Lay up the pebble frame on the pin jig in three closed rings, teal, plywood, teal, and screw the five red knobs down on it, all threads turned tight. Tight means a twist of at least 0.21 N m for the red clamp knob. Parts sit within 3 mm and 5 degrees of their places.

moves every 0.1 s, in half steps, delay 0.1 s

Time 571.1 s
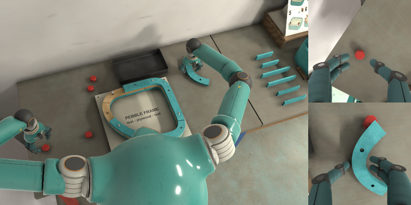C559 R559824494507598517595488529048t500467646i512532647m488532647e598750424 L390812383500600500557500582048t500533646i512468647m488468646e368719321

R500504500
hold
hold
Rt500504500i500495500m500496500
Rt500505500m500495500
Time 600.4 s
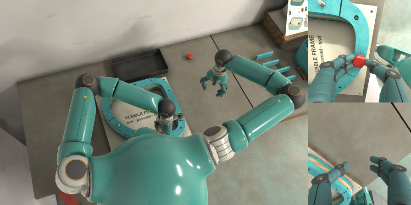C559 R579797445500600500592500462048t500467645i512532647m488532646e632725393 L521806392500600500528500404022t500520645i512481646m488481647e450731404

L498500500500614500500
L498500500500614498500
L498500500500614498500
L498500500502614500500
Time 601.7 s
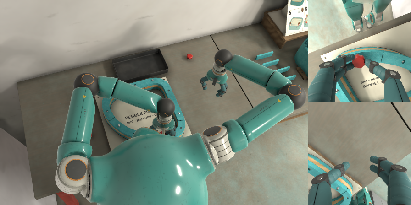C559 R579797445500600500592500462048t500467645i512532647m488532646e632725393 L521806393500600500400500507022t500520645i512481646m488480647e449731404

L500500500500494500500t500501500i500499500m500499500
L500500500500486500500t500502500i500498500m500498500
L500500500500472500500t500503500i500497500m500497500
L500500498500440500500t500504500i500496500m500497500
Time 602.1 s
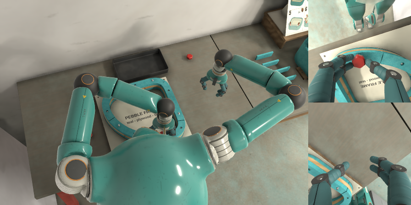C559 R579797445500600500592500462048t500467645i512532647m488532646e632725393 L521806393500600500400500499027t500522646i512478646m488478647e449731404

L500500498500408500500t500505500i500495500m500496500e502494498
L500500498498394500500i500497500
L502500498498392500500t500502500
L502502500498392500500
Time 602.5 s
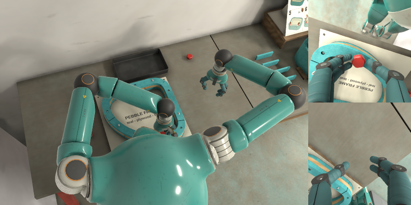C559 R579797445500600500592500462048t500467645i512532647m488532646e632725393 L521806392500600500423500436036t500527646i512474647m488474647e449730404

L502500500500392500500
L502500500500392500500
L502500500498392500500
L502500500498392500500
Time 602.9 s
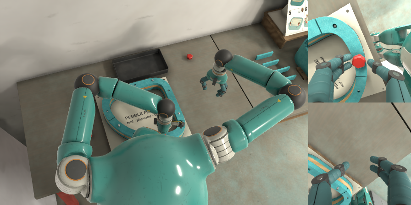C559 R579797445500600500592500462048t500467645i512532647m488532646e632725393 L521806392500600500495500400036t500527646i512474647m488474647e449731404

L502500500498392502500e504494500
L502500502500392502500
L500500502500392500500
L500500502500392500500
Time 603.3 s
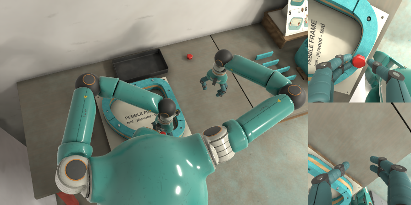C559 R579797445500600500592500462048t500467645i512532647m488532646e632725393 L522806393500600500570500429036t500527646i512474647m488474647e450731404

L500500502498390500500
L500500502498390500500
L500500502500392500500
L500500502500392502500
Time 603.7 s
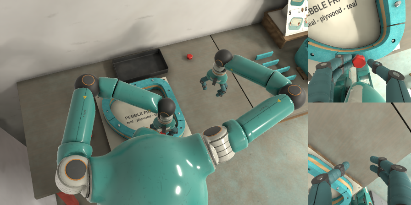C559 R579797445500600500592500462048t500467645i512532647m488532646e632725393 L521806393500600500600500504036t500527646i512474647m488474647e449732404

L500500500498392500500
L498500500498392500500
L498500500500392500500e500496500
L498500500500392500500
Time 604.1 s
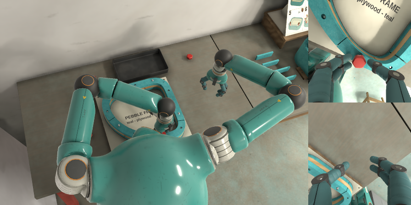C559 R579797445500600500592500462048t500467645i512532647m488532646e632725393 L521806393500600500565500576036t500527646i512474647m488474647e449733404

L498500500498392500500
L498500500498392500500
L498500502498392502500
L500500500498392500500
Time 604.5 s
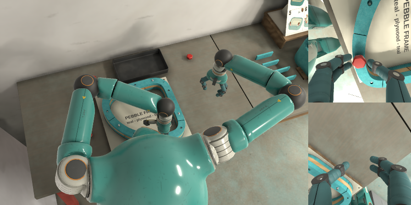C559 R579797445500600500592500462048t500467645i512532647m488532646e632725393 L521806393500600500488500599036t500527646i512474647m488474647e448733404

L500500498500392500500
L498500498500392502500e500498500
L500500498498398500500
L500500500498438500500
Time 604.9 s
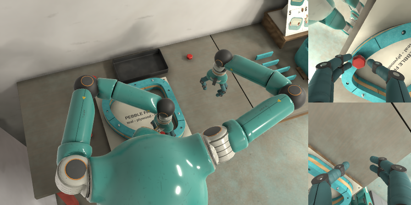C559 R579797445500600500592500462048t500467645i512532647m488532646e632725393 L521806393500600500420500559036t500527646i512474647m488474647e448734404

L500500500500478500500
hold
L500500500
Lt500496500i500504500m500505500
L500500500500502500500t500495500i500505500m500506500
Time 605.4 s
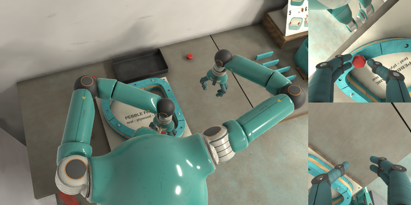C559 R579797445500600500592500462048t500467645i512532647m488532646e632725393 L521806393500600500410500543036t500527646i512474647m488474647e448734404

L500500500500504500500t500495500i500505500m500506500
L500500500500506500500t500495500i500505500m500506500
L500500500500510500500t500495500i500505500m500502499
L500500500500528500500t500500499i500505500
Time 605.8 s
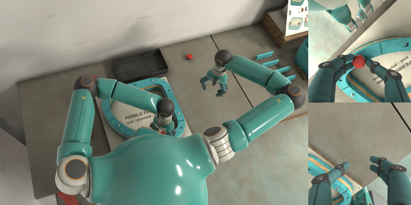C559 R579797445500600500592500462048t500467645i512532647m488532646e632725393 L521806393500600500411500546026t500522646i512479647m488479647e448734404

L500500502500550500500t500492497i500505498m500508497
L500500502500578500500t500484494i500511496m500514496
L500500502502602500500t500483494m500514496
L500500502502612500500t500485494m500513496
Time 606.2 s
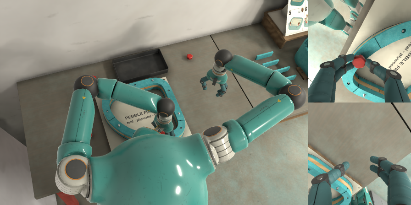C559 R579797445500600500592500462048t500467645i512532647m488532646e632725393 L521806393500600500434500575023t500520645i512481647m488480647e448734404

L502500500502614500500t500485494i500512496m500514496
L502500500502614500500t500483493i500513495m500515495
L502500500500614500500t500480492i500515494m500517494
L502500500500614500500t500479491
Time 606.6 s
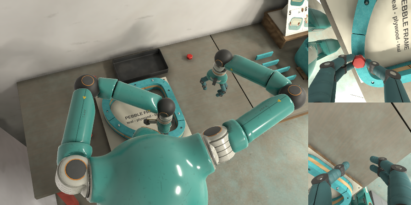C559 R579797445500600500592500462048t500467645i512532647m488532646e632725393 L521806393500600500514500599022t500520645i512481646m488481647e449733404

L502500498502614498500i500515494
L500500498502614498500t500480491
L500500498502616500500
L500500498502616500500
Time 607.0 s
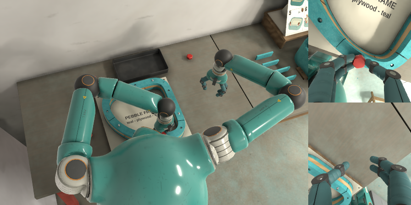C559 R579797445500600500592500462048t500467645i512532647m488532646e632725393 L521806393500600500585500553022t500520645i512481646m488481647e449733404

L500500498500614500500
L500498498500614500500
L500498498502614498500
L498500498502614498500
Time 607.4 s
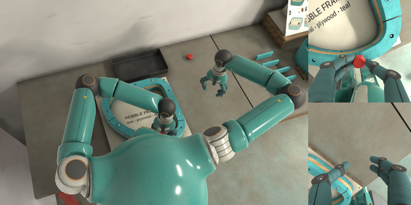C559 R579797445500600500592500462048t500467645i512532647m488532646e632725393 L522806393500600500595500469022t500520645i512481646m488481647e450732404

L498500498502614500500
L498498498500614500500
L498498498500614500500
L498500498500614498500
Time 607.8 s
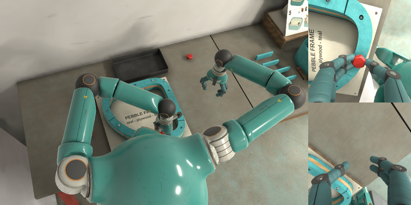C559 R579797445500600500592500462048t500467645i512532647m488532646e632725393 L521806392500600500538500407022t500520645i512481646m488481647e450731404

L498500498500614498500
L498498500500614500500
L498498500502614500500
L498500500502614500500
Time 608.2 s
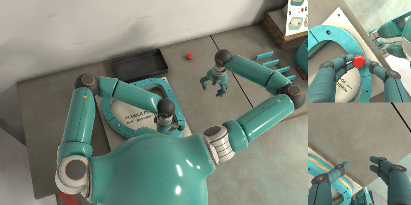C559 R579797445500600500592500462048t500467645i512532647m488532646e632725393 L521806392500600500454500411021t500520645i512481646m488481647e450731404

L498500500500614500500
L498498502500614500500
L498498502500606500500
L498500500500566500500
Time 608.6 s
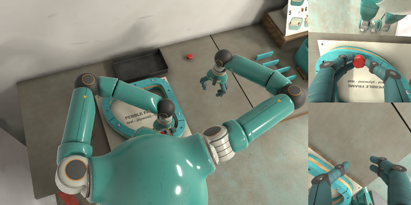C559 R579797445500600500592500462048t500467645i512532647m488532646e632725393 L521806393500600500403500478021t500520645i512481646m488481647e449731404

L500500500500524500500
hold
hold
L500498500500496500500t500485494i500512496m500513496
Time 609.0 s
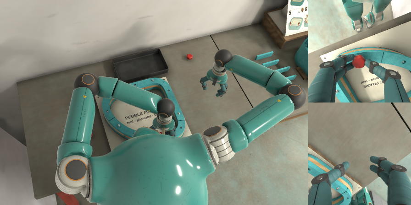C559 R579797445500600500592500462048t500467645i512532647m488532646e632725393 L521806393500600500400500508021t500520645i512481646m488481647e449731404

L500498500500494500500t500495498i500504499m500505499
L500500500500486500500t500501500i500499500m500499500
L500500500500472500500t500502500i500498500m500498500
L500500498498438500500t500503500i500497500m500497500
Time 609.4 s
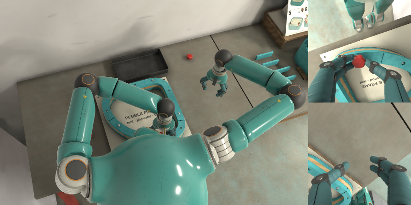C559 R579797445500600500592500462048t500467645i512532647m488532646e632725393 L521806393500600500400500504023t500521645i512481646m488480647e449731404

L500500498498408500500t500504500i500496500m500496500
L500500500500394500500t500504500i500495500m500495499e502496500
L500500498500392500500m500497499
L502500498498392500500i500498500
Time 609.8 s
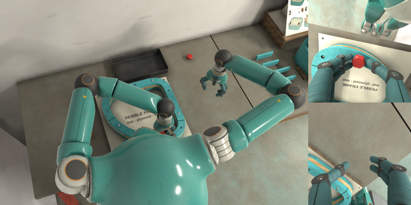C559 R579797445500600500592500462048t500467645i512532647m488532646e632725393 L521806392500600500417500444032t500525645i512476646m488475647e449731404

L502500500498392500500t500501500
L502500500498392500500
L502500500500392500500
L502500500500392500500e504496500
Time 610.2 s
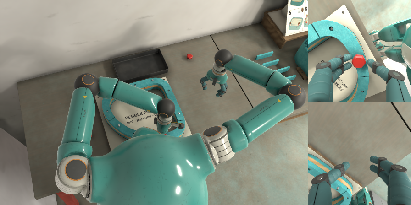C559 R579797445500600500592500462048t500467645i512532647m488532646e632725393 L521806392500600500475500403036t500527645i512474646m488474646e449731404

L502500500498392500500
L502500502498392500500
L500500502498392502500
L500500502500392502500
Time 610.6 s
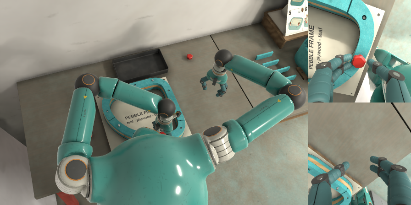C559 R579797445500600500592500462048t500467645i512532647m488532646e632725393 L522806392500600500563500422036t500527645i512474646m488474646e450731404

L500500502500392500500
L500500502500392500500
L500500502498390500500
L500500502498390500500e500496500
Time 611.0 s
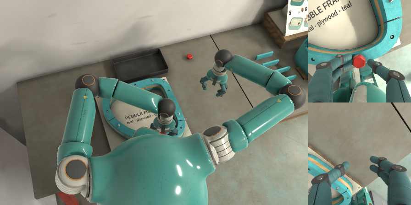C559 R579797445500600500592500462048t500467645i512532647m488532646e632725393 L521806393500600500600500493036t500527645i512474646m488474646e450732404

L498500502500392500500
L498500500500392502500
L498500500498392500500
L498500500498392500500
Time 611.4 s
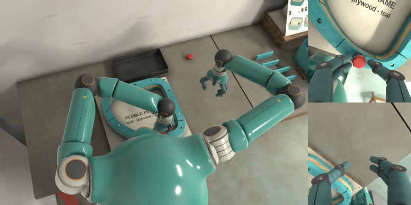C559 R579797445500600500592500462048t500467645i512532647m488532646e632725393 L521806393500600500572500569036t500527645i512474646m488474646e449732404

L498500500498392500500
L500500500500392500500
L500500500500392502500
L500500500498392500500
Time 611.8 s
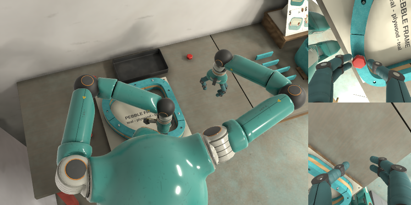C559 R579797445500600500592500462048t500467645i512532647m488532646e632725393 L521806393500600500498500600036t500527645i512474646m488474646e449733404

L498500500498392500500
L498500498498392500500e498498500
L500500498500400500500
L500498500500438500500
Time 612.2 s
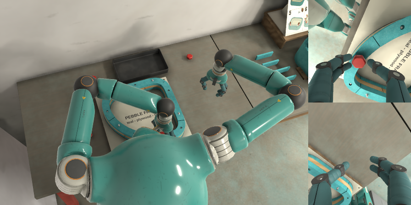C559 R579797445500600500592500462048t500467645i512532647m488532646e632725393 L521806393500600500425500567036t500527645i512474646m488474646e448734404

L500500500500478500500
hold
hold
Lt500496500i500504500m500503500
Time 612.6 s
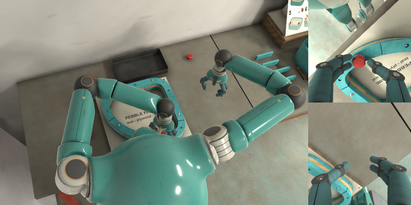C559 R579797445500600500592500462048t500467645i512532647m488532646e632725393 L521806393500600500410500543036t500527645i512474646m488474646e448734404

L500500500500502500500t500495500i500505500m500504500
L500500500500506500500
L500500500500512500500t500495500i500505500m500504500
L500500500500528500500t500495500i500505500m500504500
L500500500500548500500t500501500i500502500m500504500
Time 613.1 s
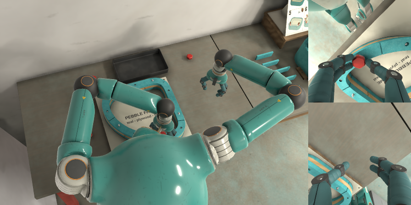C559 R579797445500600500592500462048t500467645i512532647m488532646e632725393 L521806393500600500412500548027t500522645i512479647m488478646e448734404

L500500502500574500500t500496499i500503499m500502500
L500500502500594500500t500486495i500510496m500508497
L500500502502602500500t500477491i500517494m500515495
L502500500502604500500t500476489i500519493m500517494
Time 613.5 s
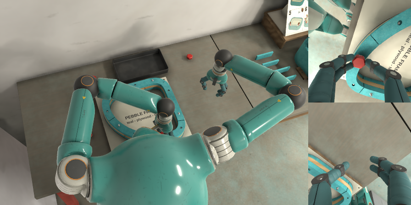C559 R579797445500600500592500462048t500467645i512532647m488532646e632725393 L521806393500600500448500586023t500520645i512480647m488479646e448734404

L502500500502604500500t500476489i500520492m500518493
L502500498500604500500
L502500498500604500500
L502498498502604500500i500519493
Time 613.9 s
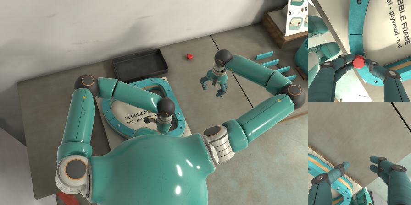C559 R579797445500600500592500462048t500467645i512532647m488532646e632725393 L521806393500600500524500597021t500519645i512481646m488480646e449733404

L502498498502604500500
L500500498500604500500
L500498498500604498500
L500498498500604498500
